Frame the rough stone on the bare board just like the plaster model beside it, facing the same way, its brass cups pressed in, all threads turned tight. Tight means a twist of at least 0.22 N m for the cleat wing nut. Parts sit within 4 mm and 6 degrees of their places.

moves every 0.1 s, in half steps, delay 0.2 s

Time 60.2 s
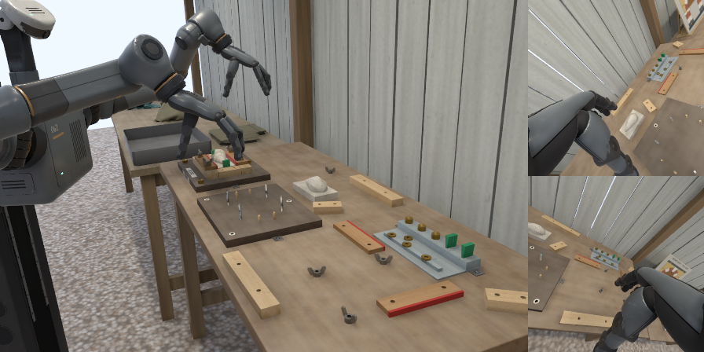C519 R470564478499600500600501499096t517487622i529606624m506607625r482607621e379534417 L485550586499600500400499501096t517513622i529394623m506393625r482393621e411549647

hold
B501500498
B504500492
B508500483
B511500474
R503502497 L504502495 B515500467
B519499460
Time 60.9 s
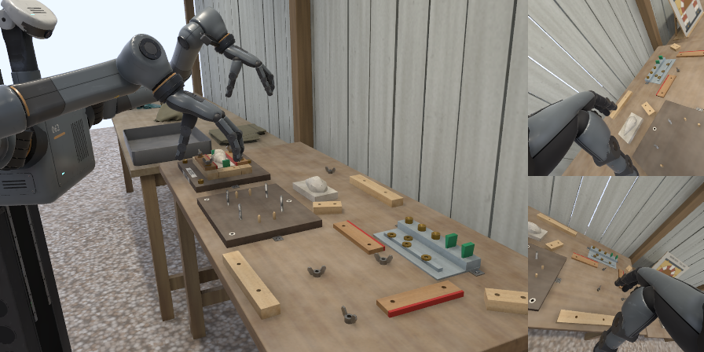C519 R470564472499600500600501494096t517487622i529606624m506607625r482607621e376534416 L490550580499600500400499506096t517513622i529394623m506393625r482393621e419549644

R500500497 B522499453
B525499448
L501500496 B527499443
B530498436
R500502497 B533498430
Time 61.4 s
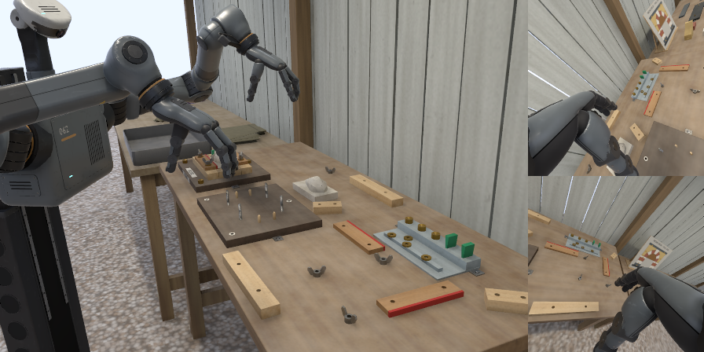C519 R468564448499600500597501476096t517487622i529606624m506607625r482607621e365534410 L507550550499600500403499524096t517513622i529394623m506393625r482393621e449549626

B535498428
B536497425
B537497420
B538497420
B539497420
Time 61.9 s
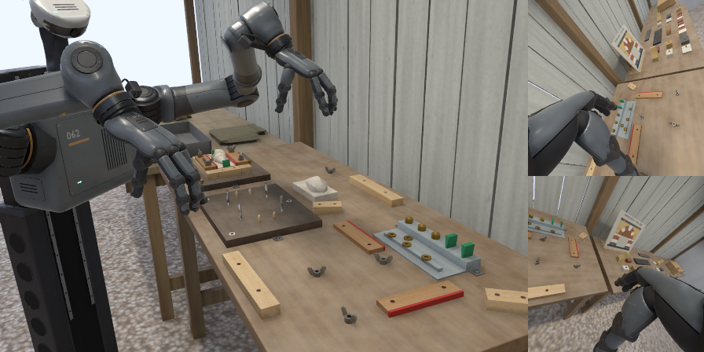C519 R455564412499600501586501450096t517487622i529606623m506607625r482607621e346534405 L522550498499600500414499550096t517513622i529394623m506393625r482393621e488549588

B539497418
R498500499 B539497419
B538497421
B537497423
L497498500 B536497426
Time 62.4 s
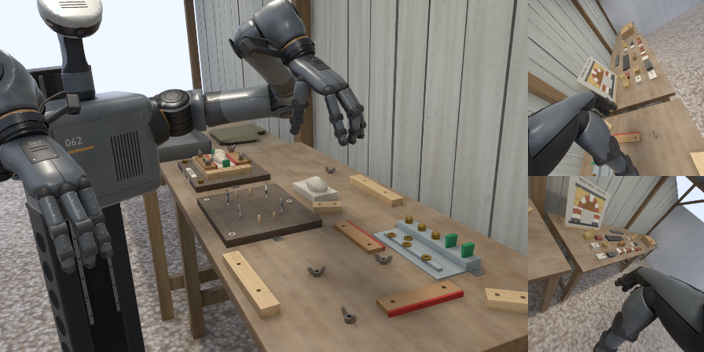C519 R431564378499600501567501426096t517487622i529606623m506607625r482607621e325534405 L522550440499600501433499575096t517513622i529394623m506393625r482393621e517549536

R499498502 B534497430
B532497434
B529497440
B527498446
R500498503 L499498504 B525498452
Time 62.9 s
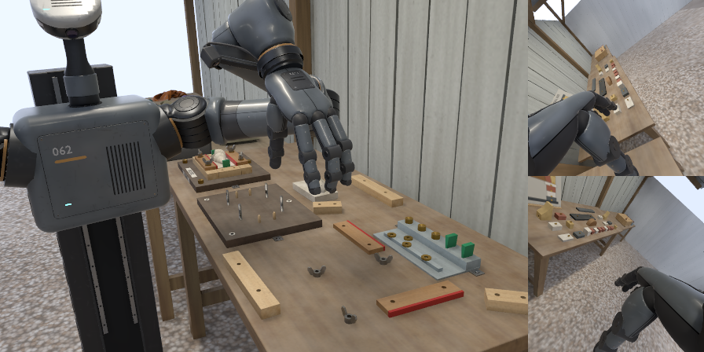C519 R402564357500600501544501410096t517487622i529606623m506607625r482607621e308534412 L506550391500600501456499590096t517513622i529394623m506393625r482393621e527549485

B522498457
L503500503 B518498463
B514499471
B510499478
R502498504 B507499484
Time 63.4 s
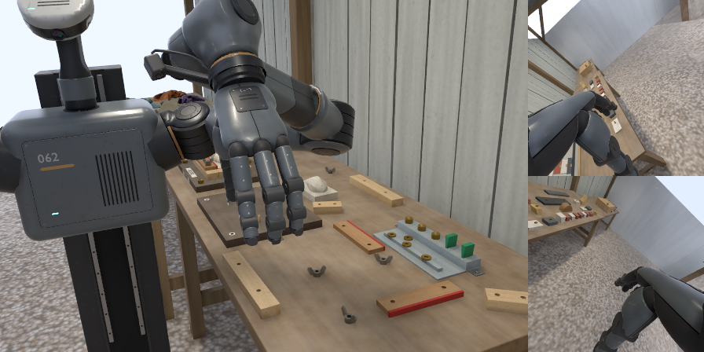C519 R384564347500600501530501404096t517487622i529606623m506607625r482607621e299534416 L492550365500600501471499596096t517513622i529394623m506393625r482393621e528549455

R503498503 L502500504 B503499491
L503500503 B501499499
B500499506
B501499513
R502500501 L500500500 B501499520
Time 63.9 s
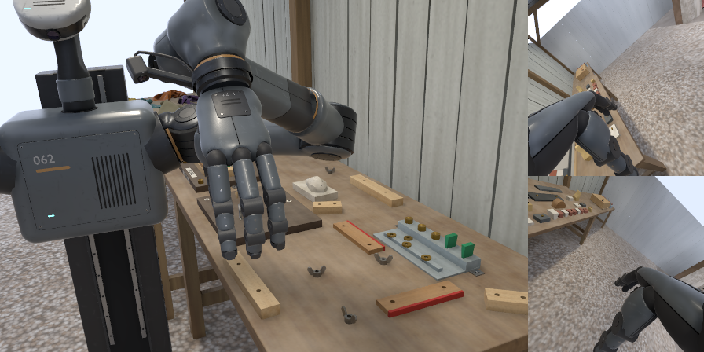C519 R382564346500600501528501404096t517487622i529606623m506607625r482607621e298534416 L490550363500600501472499596096t517513622i529394623m506393625r482393621e528549451

B502499527
R503500500 L503500500 B503499533
L503500503 B504499539
R503500500 B504499545
B504499552
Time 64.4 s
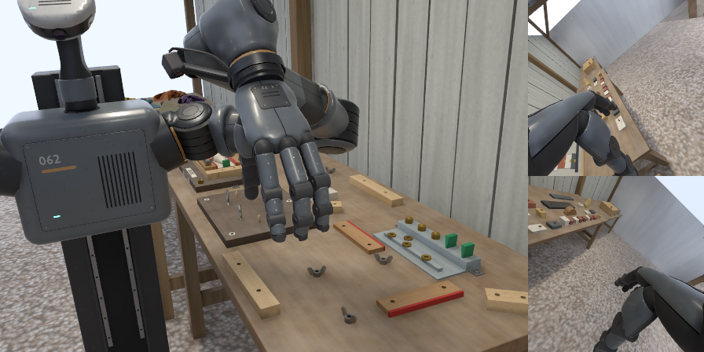C519 R398564343500600501538501407096t517487622i529606623m506607625r482607621e307534404 L504550371500600501462499593096t517513622i529394623m506393625r482393621e531549463

B505499557
B505499562
L502500501 B506499567
R502498501 B506499571
B507499575
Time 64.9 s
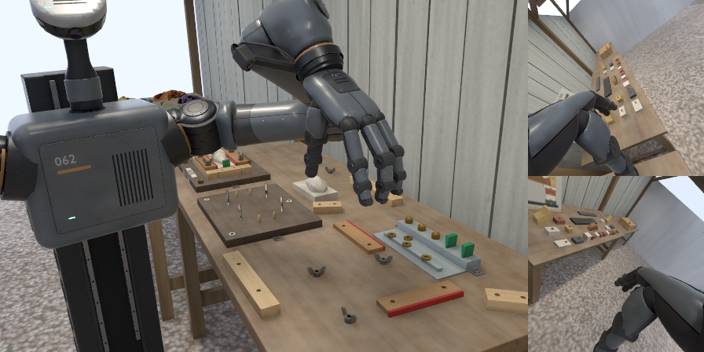C519 R430564343500600501557501418096t517487622i529606623m506607625r482607621e329534383 L528550393500600501443499582096t517513622i529394623m506393625r482393621e535549489

R502500501 B507499579
B507499582
B507499585
B508499587
B508499588
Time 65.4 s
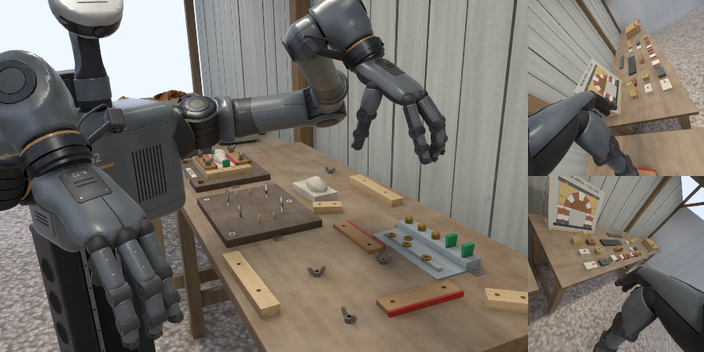C519 R472564354499600501578501437096t517487622i529606623m506607625r482607621e364534363 L552550429499600501422499563096t517513622i529394623m506393625r482393621e531549523

L500500503 B508499590
B508499590
L499498502 B508499590
B508499589
B508499587
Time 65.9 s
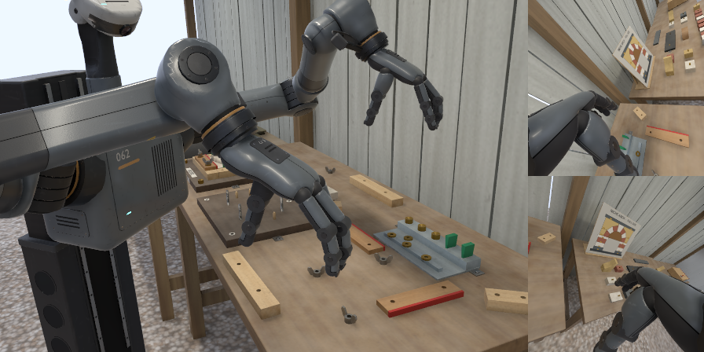C519 R514564379499600501594501465096t517487622i529606623m506607625r482607621e408534353 L565550476499600500406499535096t517513622i529394623m506393625r482393621e516549558

B508499585
B508499583
B508499580
B508499577
B508499573
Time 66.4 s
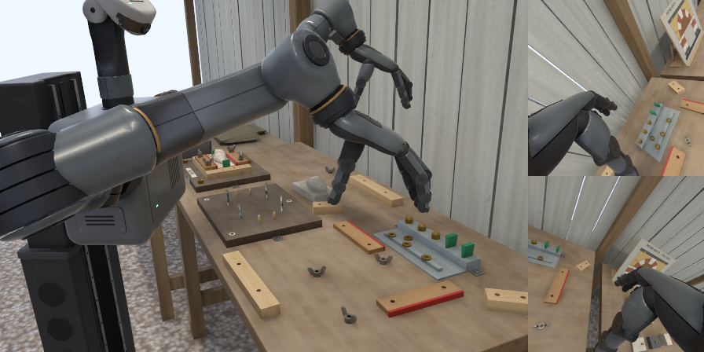C519 R543564414499600500600501494096t517487622i529606623m506607625r482607621e450534357 L563550522499600500400499506096t517513622i529394623m506393625r482393621e492549586

B507499568
B507498563
L498500499 B506498557
L500500497 B506498551
B505498546
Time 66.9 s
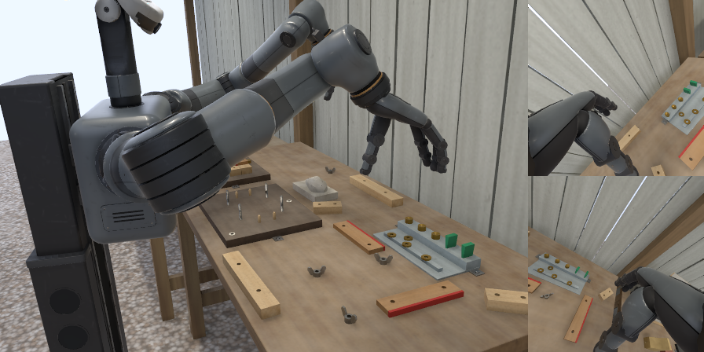C519 R558564447499600500598501519096t517487622i529606623m506607625r482607621e482534370 L552550556499600500402499481096t517513622i529394623m506393625r482393621e467549601

R500500497 B505498540
B504498534
B503498527
L500498497 B503498520
R497498497 L500498497 B502498512
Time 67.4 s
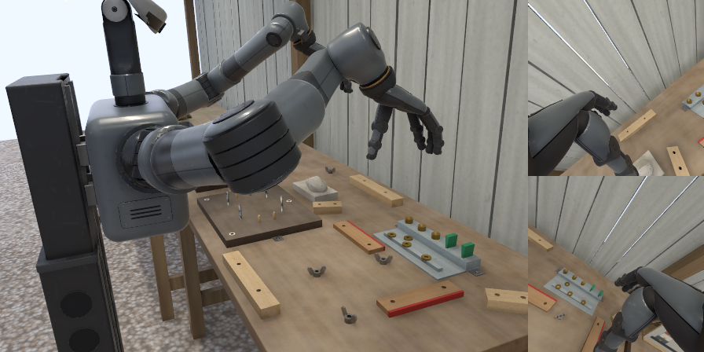C519 R564564468499600500595501533096t517487622i529606623m506607625r482607621e498534381 L541550575499600500405499468096t517513622i529394623m506393625r482393621e451549608

R498500496 L503500497 B501498506
R500500497
hold
hold
hold
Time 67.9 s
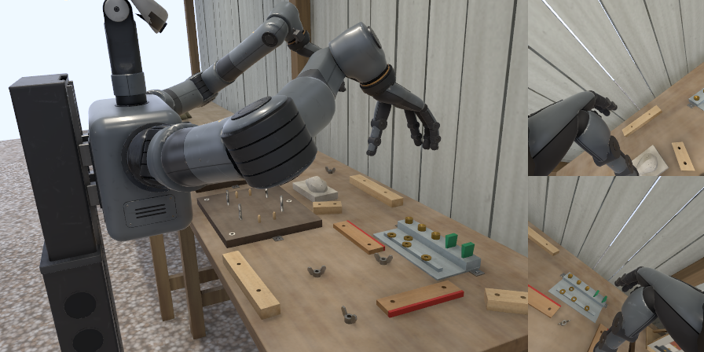C519 R564564471499600500594501535096t517487622i529606623m506607625r482607621e501534383 L539550578499600500406499465096t517513622i529394623m506393625r482393621e449549608

hold
hold
B500500500
hold
Lr501511502
Lr504542495
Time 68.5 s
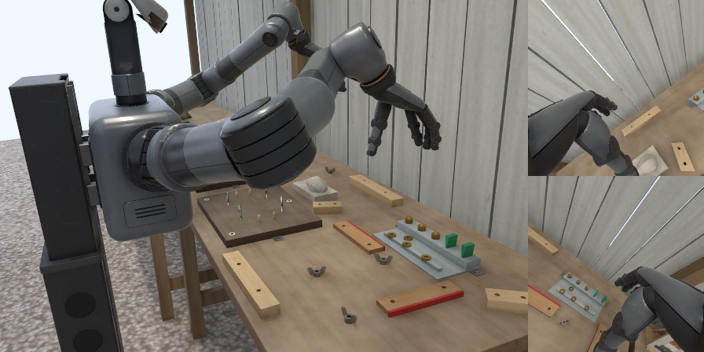C519 R564564471499600500594501535096t517487622i529606623m506607625r482607621e501534382 L540550578499600500406499465096t517513622i529394623m506393625r482393621e449549608

Lr505563468
Lr503550450
Lr501522458
hold
Lr500501493
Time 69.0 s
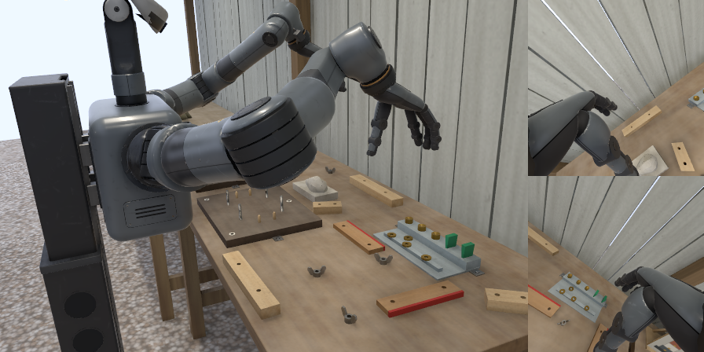C519 R564564471499600500594501535096t517487622i529606623m506607625r482607621e501534382 L540550578499600500406499465096t517513622i529394623m506393625r487460576e449549608

Lr500499495
R500500497 L500502500t500494502i499506501m500506500
R499500494 L503504500t500489502i499511501m500512500
R499498479 L510514503t500488501i499511500m500512500
R501498462 L520528507t500488500i499510500m500511500
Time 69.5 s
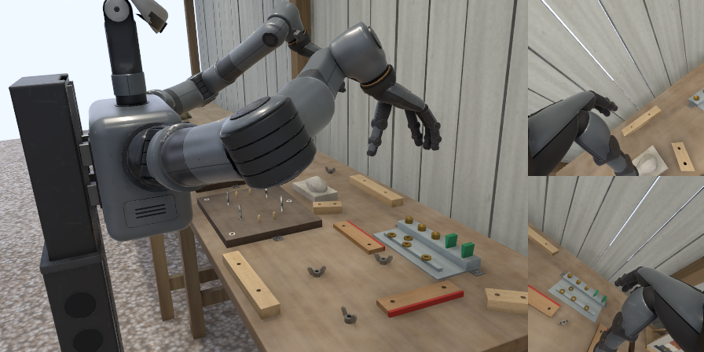C519 R564564471499600500594501535096t517487622i529606623m506607625r482607621e500534382 L540550578499600500406499465090t517507624i528401625m506399625r487460567e449549608

R502498439 L531546510t500493501i500503501m500503500r500500499
R501498418 L539562512t501473499i499514501m500514499r500500497
R501500405 L545572514t500496500i500502500m500502500r500500499
R501504399 L550576515t501479497i499511499m500511499r500500499
R500508396 L550580515t499512499i500495499m500496500r500500502
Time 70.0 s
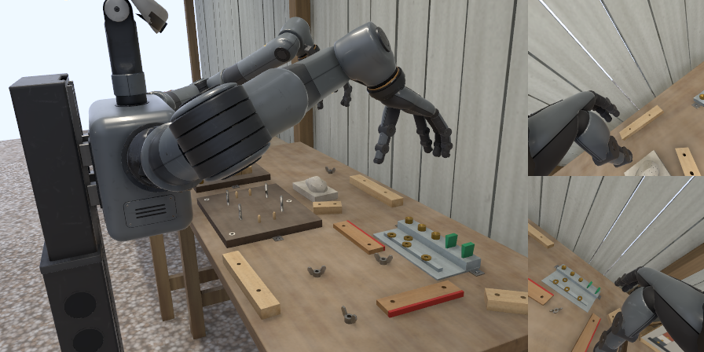C519 R564564452499600500594501535096t517487622i529606623m506607625r482607621e482527375 L549564581499600500406499465051t517483624i527416626m506415624r487460565e452555607

R502512395 L548582517
R502514398 L548580517r500500501
R502518398e449496499 L548580514501500498500t500506500
R504522399 L548582514e517526486
R502524400 L547582516
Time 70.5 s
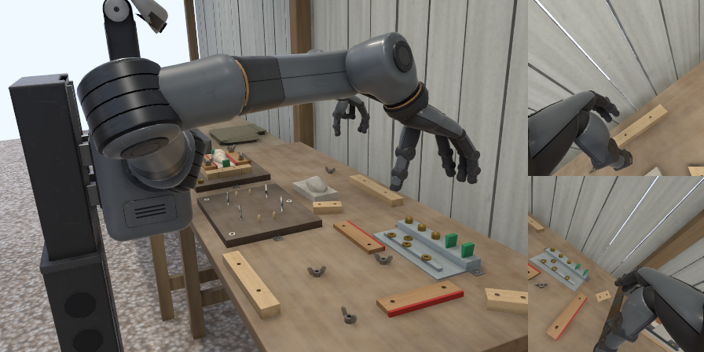C519 R565567423499600501594500535096t517487622i529606623m506607625r482607621e462521374 L562587585499600500406499465067t517495623i527411625m506411624r487460567e457564604

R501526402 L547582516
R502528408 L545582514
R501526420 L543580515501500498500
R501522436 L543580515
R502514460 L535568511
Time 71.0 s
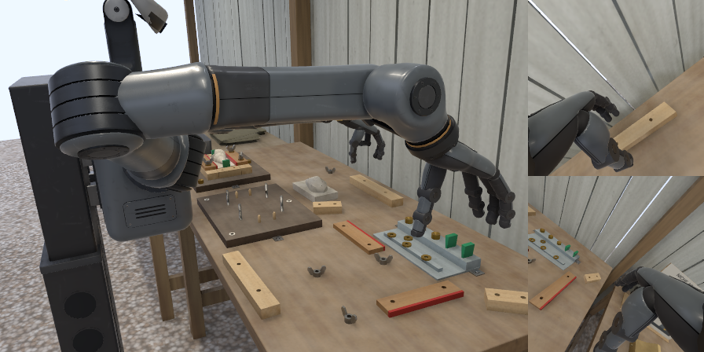C519 R565574398500600501594500534096t517487622i529606623m506607625r482607621e455521374 L575610589499600500406499465068t517496624i527411625m506411624r487460567e464572598

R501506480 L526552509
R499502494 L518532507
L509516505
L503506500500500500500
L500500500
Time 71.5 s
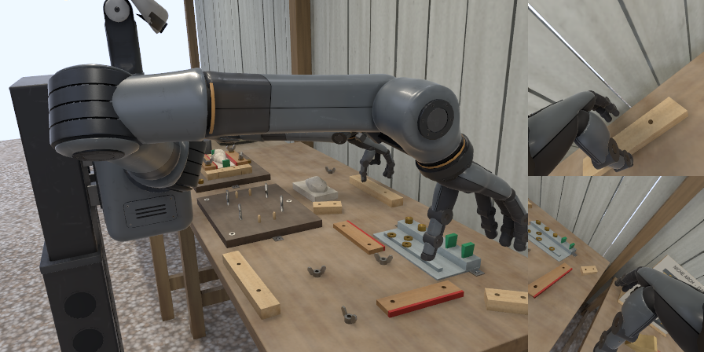C519 R565576392500600500594500534096t517487622i529606623m506607625r482607621e455522374 L582622591499600500406499466068t517496624i527411625m506411624r487460567e468576592

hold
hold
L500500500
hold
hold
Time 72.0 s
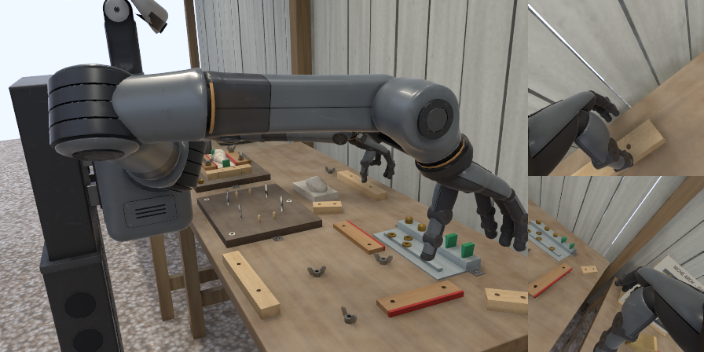C519 R565576392500600500594500534096t517487622i529606623m506607625r482607621e455522374 L582622591499600500406499466068t517496624i527411625m506411624r487460567e469576592

L499500502
L494498508
L487498518
L480498530
L472498539e474494525
L470500543e469490528
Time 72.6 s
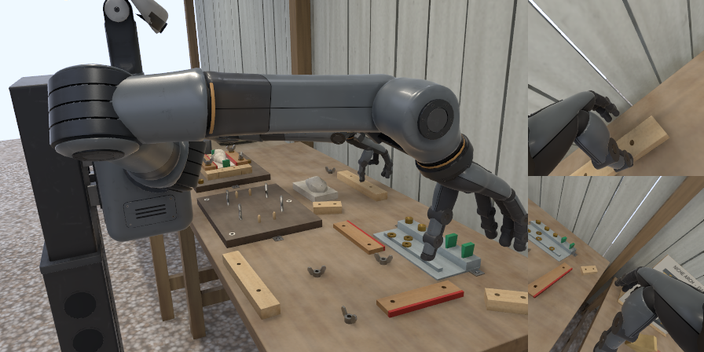C519 R565577392499600500594500534096t517487622i529606623m506607625r482607621e455522374 L579622595499600501406499466068t517496624i527411625m506411624r487460567e466576594

L474504538e472498521
L481504529500498500500e478502513
L489502517
L496502507500500500500
L499500502
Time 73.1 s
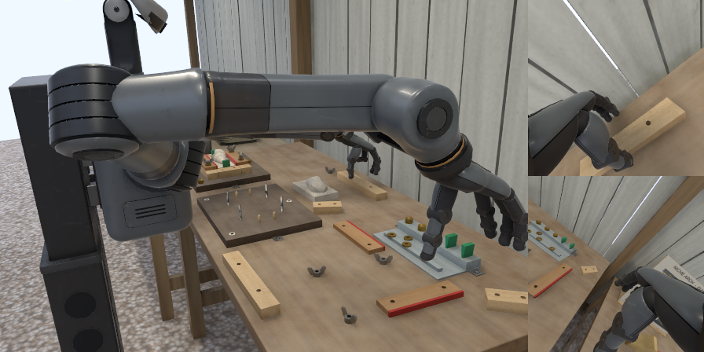C519 R565576392499600500594500534096t517487622i529606623m506607625r482607621e455522374 L573623604499600500406499465068t517496624i527411625m506411624r487460567e460575599

hold
hold
L500502500t500499500i500502500m500501500
L500506500t500495500i499506500m500505500
L500516500
L500524500t500495500i499505500m500505500
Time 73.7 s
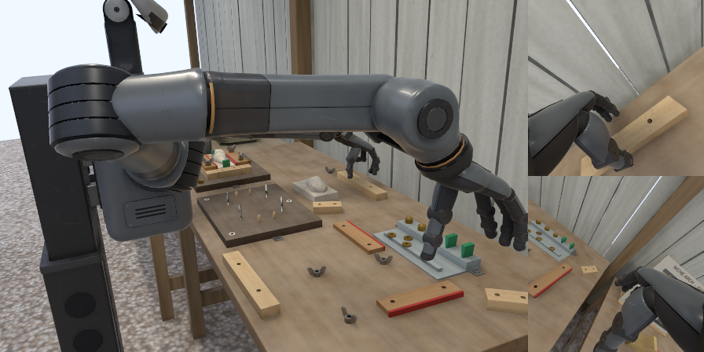C519 R565576392500600500594500534096t517487622i529606623m506607625r482607621e455522374 L573623604499600500406499465064t517494624i527414625m506413624r487460567e459575599

L499528502t500496500i499505500m500505500
L499530502t500496500i500505500m500505500
L499526502t500496500i500505500m500505500
L500520500501500498500t500496500i500505500m500505500
L501512498t500496500i500505500m500505500
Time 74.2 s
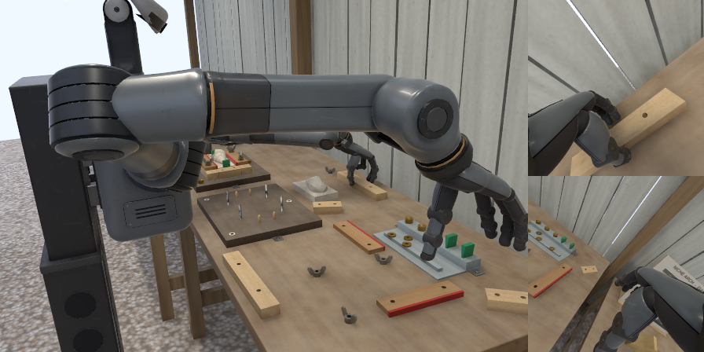C519 R565576392500600500594500534096t517487622i529606623m506607625r482607621e455522374 L573631604499600500406499465049t517487624i526422625m506421624r487460567e459578598

L498506499t500496500i500505500m500505500
Lt500496500i500505500m500505500
Lt500501500i500505500m500504500
Li500500501m500505500
Lt500494499i500502499m500502499
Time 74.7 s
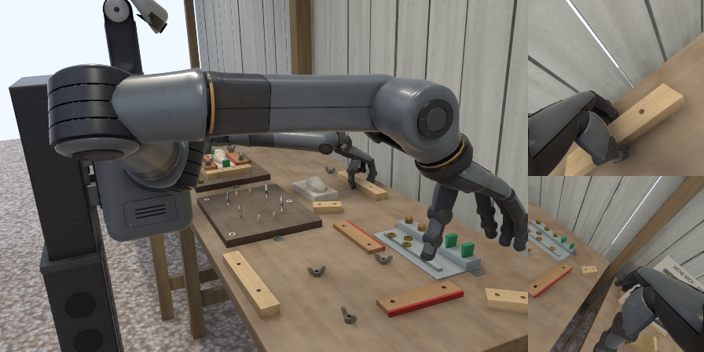C519 R565576392500600500594500534096t517487622i529606623m506607625r482607621e455522374 L573632604500600501406500465038t517483624i526429625m506428624r487460567e459579598

L500500500t501480497i499508498m500506498r500500498
Lt502469492i499514496m500511495r500500497
Lt503468491i499516496m500515495r500500497
Lt504468490i499517495m500516494r500500497
L500496500r500500497
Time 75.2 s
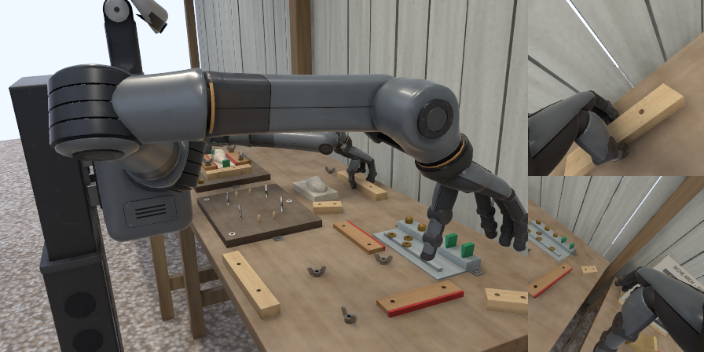C519 R565576392500600500594500534096t517487622i529606623m506607625r482607621e455522374 L573632604500600501406500465034t516480623i526430624m506430624r487460564e459579598

L500492500r500500497
L497482497500502500500r500500497
L493472496500506500500
R498498499 L482464493500514500500r500499497
L472460487500524500500
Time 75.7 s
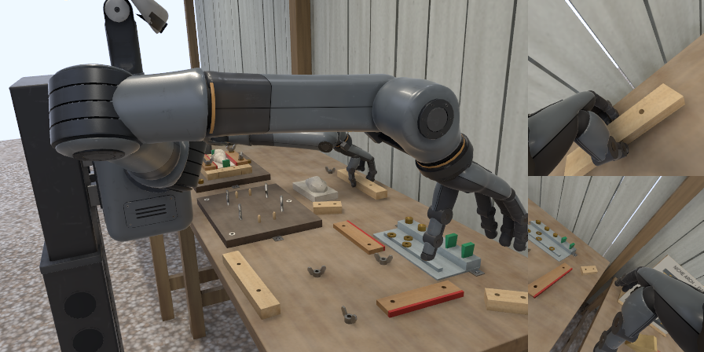C519 R566577392499600500594500534096t517487622i529606623m506607625r482607621e455522374 L572629604500600501406500467034t516480623i526430624m506430624r487459559e458578599

L464462483500530500500
L460464482500534500500r500499499
L459464481499536502500
L459464481499536502500e462470523
L460466480499538502500
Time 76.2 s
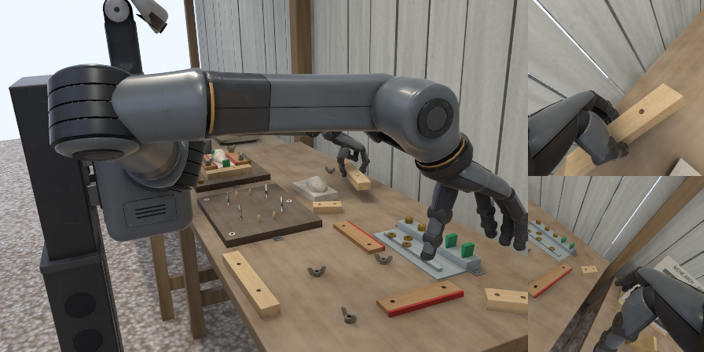C519 R565576392499600500594500534096t517487622i529606623m506607625r482607621e455522374 L562619600500600501400500495034t516480623i526430624m506430624r487458557e448573606

L460468480499538502500
L457472480500538500500
L457478480498536499500
L457488480499536502500
L459494481499538502500
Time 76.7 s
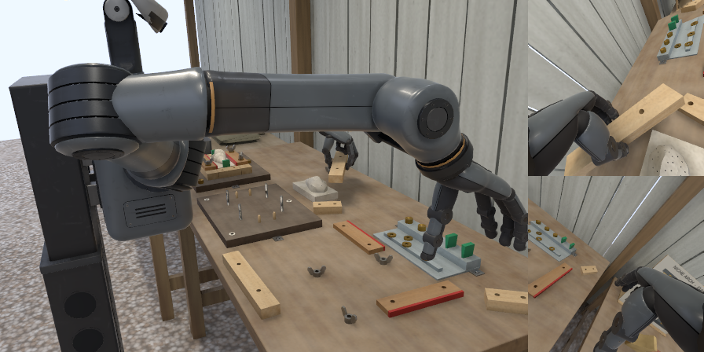C519 R565576392499600500594500534096t517487622i529606623m506607625r482607621e455521374 L551611594501600501404501529034t516480623i526430624m506430624r486458557e439567611

L459498481499538502500
L460498480499536502500
L459498481499536502500
L459500481500536500500
L459500481500536500500
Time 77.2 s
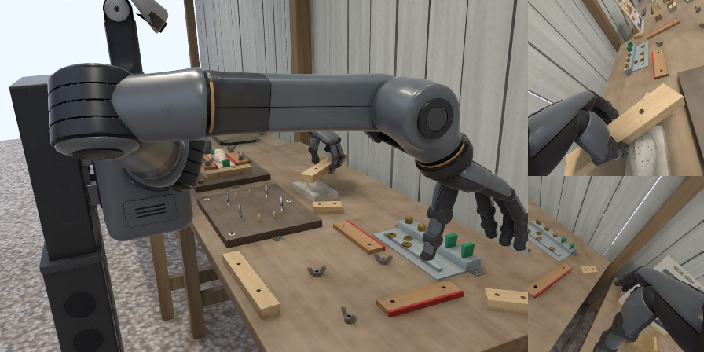C519 R565576392499600500594500534096t517487622i529606623m506607625r482607621e455521374 L540611588500600500421500561034t516480623i526430624m506430624r486458557e433566612

L459500481499536502500
L460498480499536502500
L459498481500536503500
L459500481502536501500e493492502
L459500481500538500500
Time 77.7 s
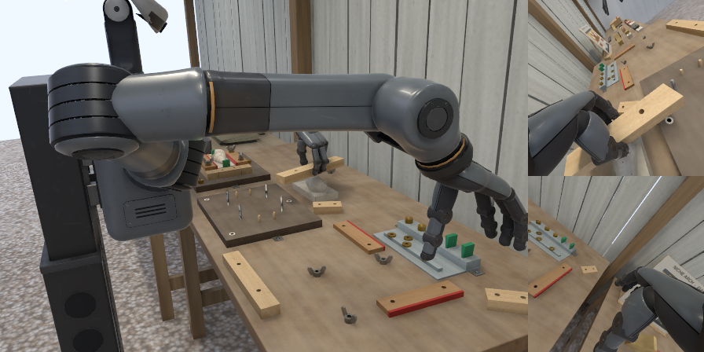C519 R565576392499600500594500534096t517487622i529606623m506607625r482607621e455521374 L528610583500600500446500584034t516480623i526430624m506430624r486458557e430566613

L460498480499536502500
L461498481499536502500
L460500482500536500500
L459500481502536501500
L459500481500536503500
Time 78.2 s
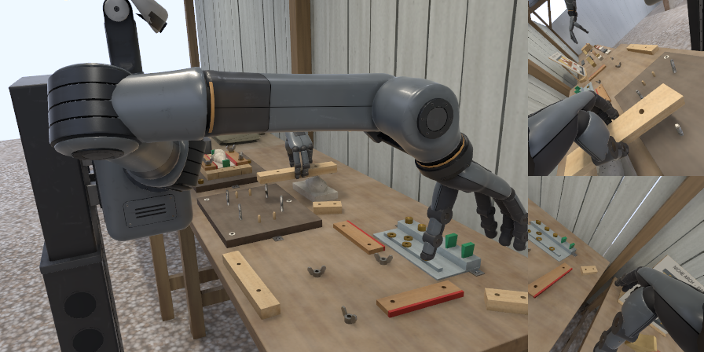C519 R565576392499600500594500534096t517487622i529606623m506607625r482607621e455521374 L517610578501600499479501598034t516480623i526430624m506430624r486458557e427565613

L460500480499536502500
L460500480500536500500
L459498481502536501500
L459498481500536503500
L459500481499536502500e496494502
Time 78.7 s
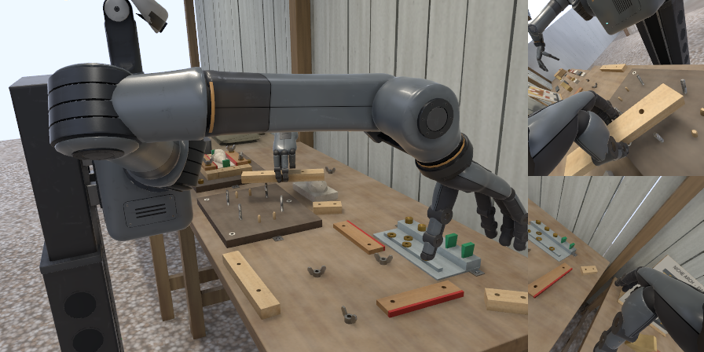C519 R565576392499600500594500534096t517487622i529606623m506607625r482607621e455521374 L505610572500600500514500599034t516480623i526430624m506430624r486458557e426565613

L459500481500536500500
L460498480502536501500
L458498478500536503500
L460500480499536502500
L459500481500536500500
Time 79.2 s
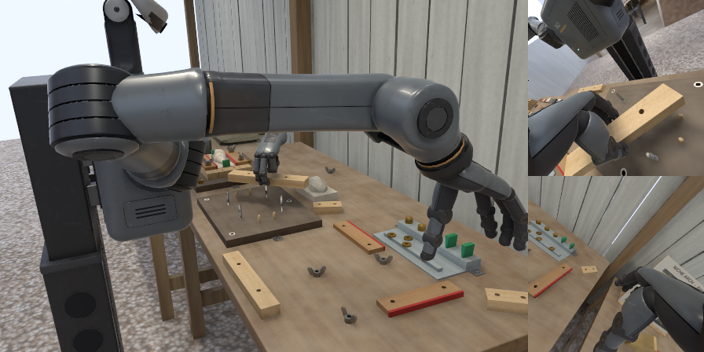C519 R565576392500600500594500534096t517487622i529606623m506607625r482607621e455522374 L494610567499600500547500588034t516480623i526430624m506430624r486458557e426564613

L459500481502536501500
L459500481502536501500
L458500478499536502500
L460498480499536502500
L460498480502536501500e504492501
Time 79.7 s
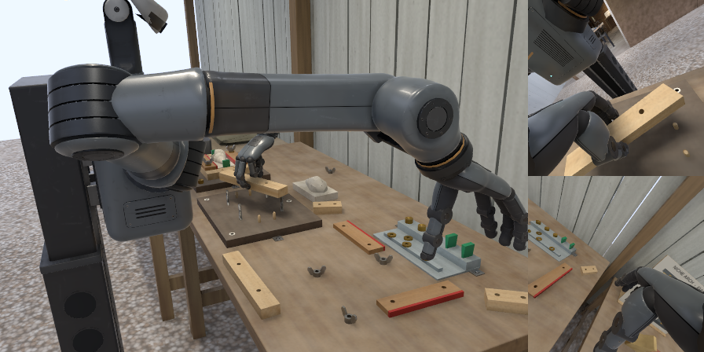C519 R565576392499600500594500534096t517487622i529606623m506607625r482607621e455522374 L482610561499600500574501567034t516480623i526430624m506430624r486458557e426565613

L461500481502534501500e503486503
L463502482500532500500e500482503
L469504487500526500500e503486500
L479508491500518500500
L489506494499510502500
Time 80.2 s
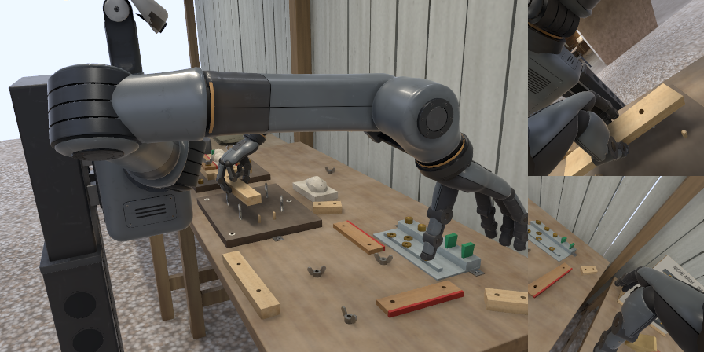C519 R565576392500600500594500534096t517487622i529606623m506607625r482607621e455521374 L472611556499600501591500541034t516480623i526430624m506430624r486458557e426562614

L496504499
L500502500
L500500500500500500500
hold
hold
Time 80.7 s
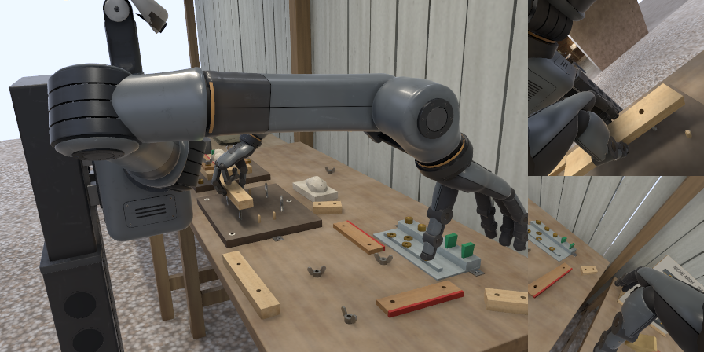C519 R565576392500600500594500534096t517487622i529606623m506607625r482607621e455521374 L471612556499600500593501536034t516480623i526430624m506430624r486458557e426562614

L500500500
L501502498
L501506498
L501512498498502499500
L501520498
L500526500
L500530500
